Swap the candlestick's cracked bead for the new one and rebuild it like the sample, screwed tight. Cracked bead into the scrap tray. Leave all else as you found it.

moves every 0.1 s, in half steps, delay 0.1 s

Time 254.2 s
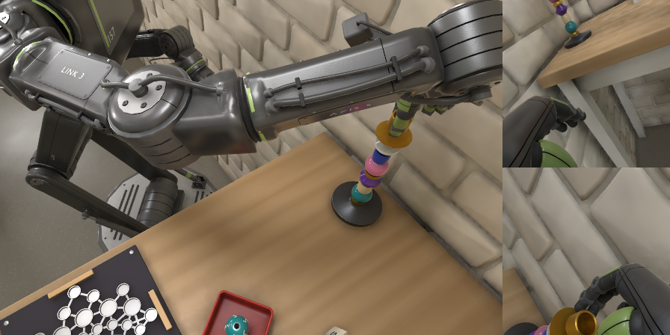C555 R555596339500600500550500587025t515525624i524565625m506566625r490540566l479539559e475569315 L479672405513594470418527550096t515512623i521394624m504394625r487393622l472396602e394658473

R497500501497568501500t501512497r500500497l501500497
R499500502498582499500t502512498i499494499m500495499r500500497l500500498
R501498503499588497500r500500497l500500498e460474466
R501498503499592497500t502510498r500500497l500500498
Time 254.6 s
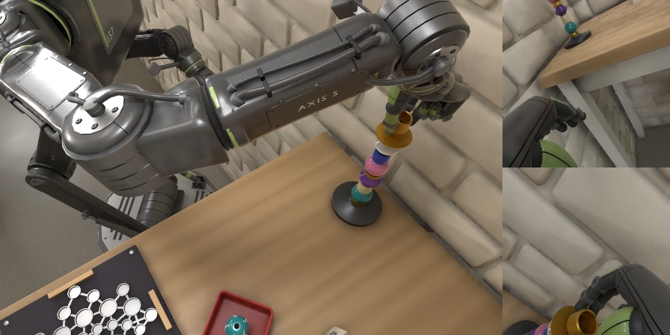C555 R554596339500600500585500552023t515527624i524565625m506566625r491540562l479540556e467568306 L479672405513594470418527550096t515512623i521394624m504394625r487393622l472396602e394658473

R499500502498594499500
R499502502500596500500t501511497r500500497l500501498
R501502503501598498500e515460534
R499500502499582497500t501506499i500497499m500497499r500500499l500500499
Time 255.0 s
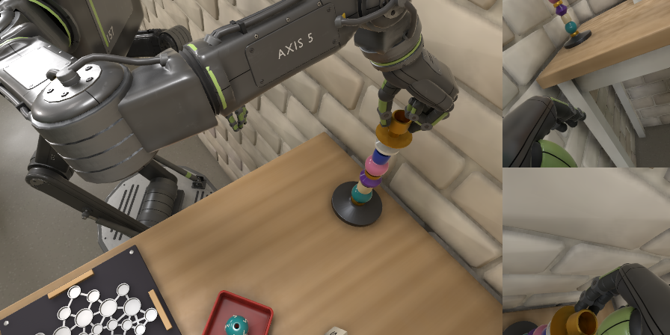C555 R554597339500600500599500484023t515527624i523564626m507565625r491540559l479540553e464561305 L479672405513594470418527550096t515512623i521394624m504394625r487393622l472396602e394658473

R499496502498544499500t501501500i500501500m500499500r500500501l500499501
R499494502t501498500i500502500m500502500r500500502
Rt501497500i500504500m500504500
Rt501493500i500509500m500509500r500500502l500500502
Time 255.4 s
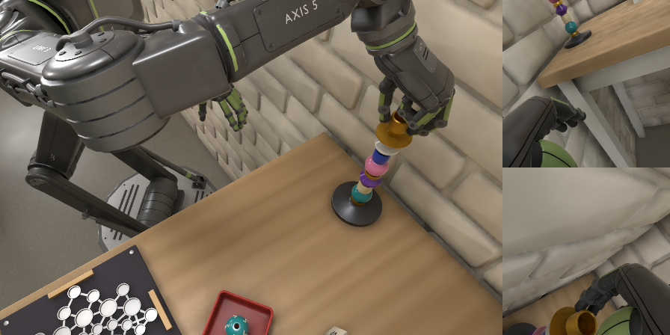C555 R555596339500600500590500457027t515524625i524566626m507566625r491540559l478539554e466556310 L479672405513594470418527550096t515512623i521394624m504394625r487393622l472396602e394658473

Rt500493500m500507500r500501503
Rt500497500r499501503
Ri500501500r499501503l500500502
R498498503500496500500r500500502
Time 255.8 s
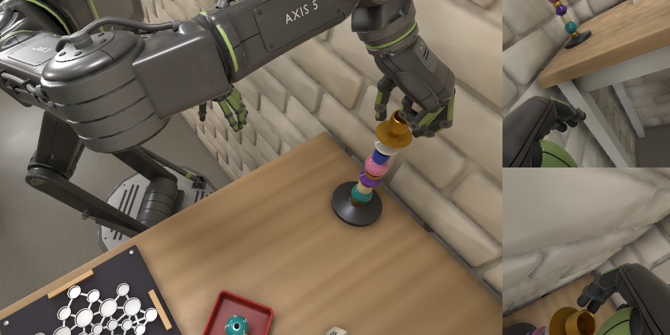C555 R554596339500600500590500457041t515519625i524574626m507574625r490540563l478539556e466556310 L479672405513594470418527550096t515512623i521394624m504394625r487393622l472396602e394658472

R498498503500462500500t500501500r500500502
R498498503501424503500r500500502l500500502
R497496501501406503500
R497496501502404501500t500504500i500495500m500496500l501500502
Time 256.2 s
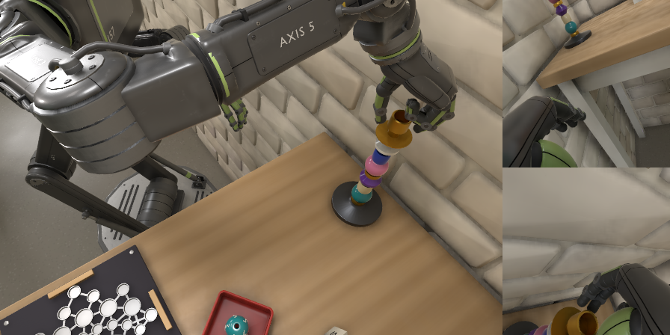C555 R554596339499600500600501493040t515520625i524574626m507574625r490540565l478539558e464559306 L479672405513594470418527550096t515512623i521394624m504394625r487393622l472396602e394658473

R497498501503404499500t500506500i500493500m500494500e509532494
R499498502502404501500t500501500i500497500m500499500
R499496504500406500500t500505500i500494500m500495500
R498498503503410499500t500505500i500494500m500495500
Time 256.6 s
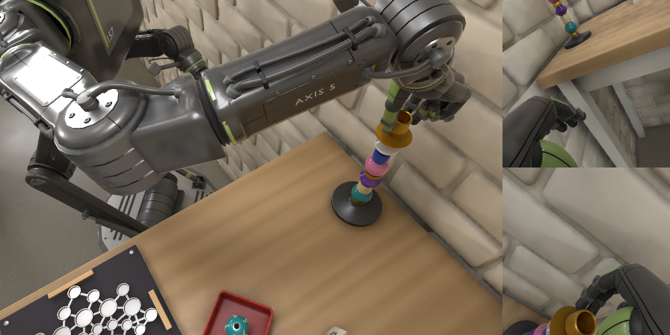C555 R555596339499600500580501560031t515523625i524569626m507570625r490540566l479539559e466566305 L479672405513594470418527550096t515512623i521394624m504394625r487393622l472396602e394658473

R496500502503428499500
R498502503500462500500t500503499i500497499m500499499
R499502502497506501500t500509497i499495498m500497498r500500499l500500499
R497504501498548499500t500516496i499493498m499495498r500500497l500500497e465496452
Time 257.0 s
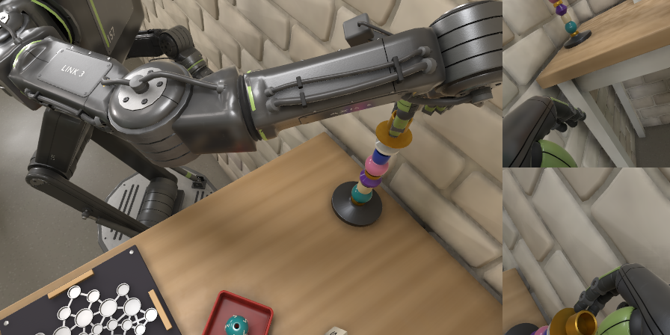C555 R555596339500600501549500587025t516525625i524564626m507565625r490540566l479539559e475569315 L479672405513594470418527550096t515512623i521394624m504394625r487393622l472396602e394658473

R497504501498574499500t501519495i499492498m499494498
R497502501498586499500r500500497l501500497
R499502502498590499500i498491497m500493497r500500497l501501498
R501502503498594499500l501501498
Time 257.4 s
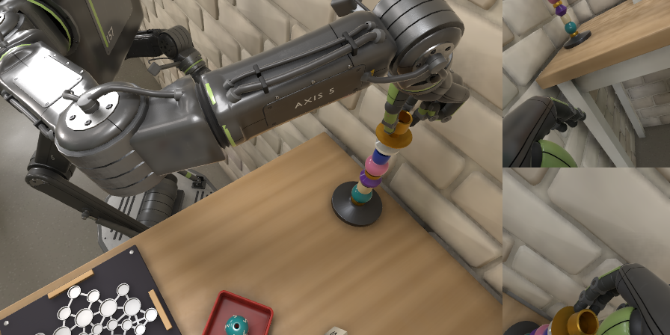C555 R554596339500600500588500548022t514528624i524564626m506565625r490540562l479539556e466567305 L479672405513594470418527550096t515512623i521394624m504394625r487393622l472396602e394658473

R501502503498596499500r500500497l500500498e489462505
R499502502497598498500
R499504502497598498500t503515496i499492498m500494498l500500498e519460539
R500500500498570499500t501507498i499496499m500497499l500501500
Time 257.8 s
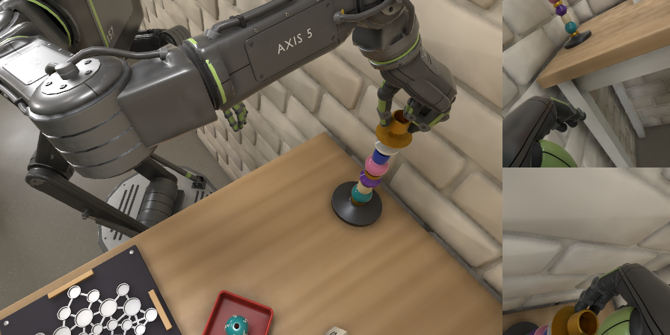C555 R554597339500600500598500479022t514528624i524564625m506565624r490540559l479540554e464559306 L479672405513594470418527550096t515512623i521394624m504394625r487393622l472396602e394658473

R500494500t500499500i500501500m500501500r500500501l500500501
R500492500499478502500t500497500i500502500m500502500
R499494502499432502500t500496500i500504500m500504500
R496494499499408502500t501494500i500509500m500508500r500500502l501500502
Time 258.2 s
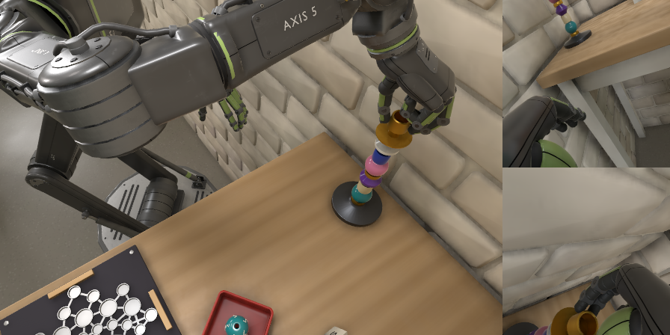C555 R555596339499600500596501473027t514524624i524565625m506567624r490540560l478540554e465557309 L479672405513594470418527550096t515512623i521394624m504394625r487393622l472396602e394658472

R496496499500404500500t501498500i500505500m500503501r500500506l501499504e492534476
R498496503502406501500t501506500i500495500m500497501l500499505
R499496504502408501500t501506500i500495500m500490500
R499498504502408501500t500506500i500495500m500495500
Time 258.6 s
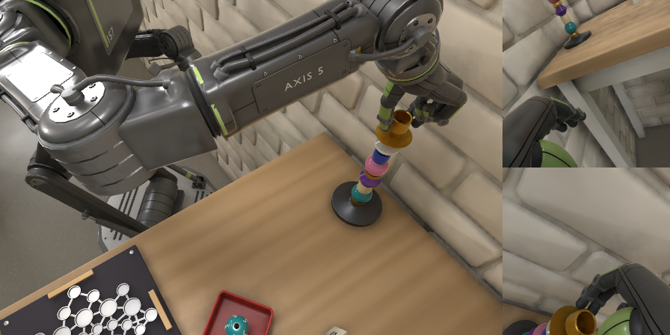C555 R554596339499600500594501534033t515523624i524570625m506571625r490540565l479539558e464564304 L479672405513594470418527550096t515512623i521394624m504394625r487393622l472396602e394658472

R499500502503410499500t500499500i500496500m500495500
R498500503503420499500t500506499i499497499m500499499
R496502502500452500500t501513497i499495498m500496498r500500497l501500498
R496502502498492499500t501519495i499493498m500495497
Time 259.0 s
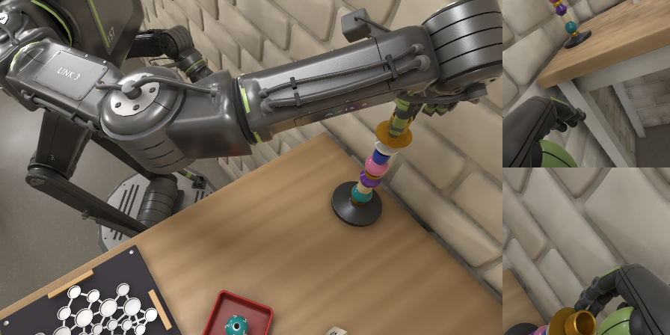C555 R555596339500600501551500586025t515525625i524565625m506564625r490540566l479539559e474569313 L479672405513594470418527550096t515512623i521394624m504394625r487393622l472396602e394658473

R497502501498536499500r500500497l501500497
R497504501497568501500t501518495i499493498m500494498r500500497l501500497
R499504502496586499500
R499504504497594498500t503516496i498492498r500500497l500500498
